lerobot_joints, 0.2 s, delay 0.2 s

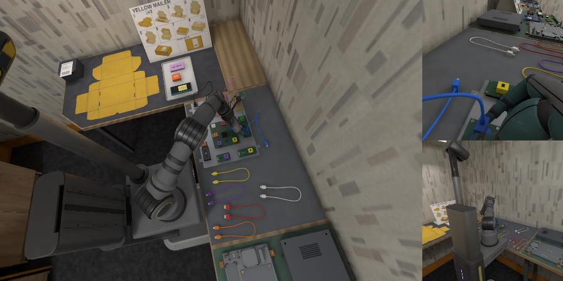R joints -34 56 24 80 115 -84 13, 468 257 45, 59 -6 -81, -13 -99 -3, 8, tips 13 23 105, 13 51 106, 5 37 54. Torso joints 531. Base. Camera 312 -133 903, -2 41 -91, 97 -22 -12
{"j1.pos": -34.4, "j2.pos": 56.2, "j3.pos": 24.2, "j4.pos": 79.7, "j5.pos": 115.4, "j6.pos": -84.2, "j7.pos": 13.2, "grip.pos": 10, "thumb_x.pos": 13.0, "thumb_y.pos": 23.2, "thumb_z.pos": 104.6, "index_x.pos": 13.3, "index_y.pos": 50.7, "index_z.pos": 105.9, "middle_x.pos": 5.4, "middle_y.pos": 37.5, "middle_z.pos": 54.0, "t1.pos": 530.9, "forward.pos": 0.0, "left.pos": 0.0, "turn_left.pos": 0.0}

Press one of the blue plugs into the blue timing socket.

{"j1.pos": -35.3, "j2.pos": 57.2, "j3.pos": 23.3, "j4.pos": 80.1, "j5.pos": 112.6, "j6.pos": -83.9, "j7.pos": 9.7, "grip.pos": 0, "thumb_x.pos": 15.9, "thumb_y.pos": 49.2, "thumb_z.pos": 94.6, "index_x.pos": 17.9, "index_y.pos": 24.5, "index_z.pos": 93.8, "middle_x.pos": 5.4, "middle_y.pos": 37.5, "middle_z.pos": 52.6, "t1.pos": 530.7, "forward.pos": 0.0, "left.pos": 0.1, "turn_left.pos": 0.0}
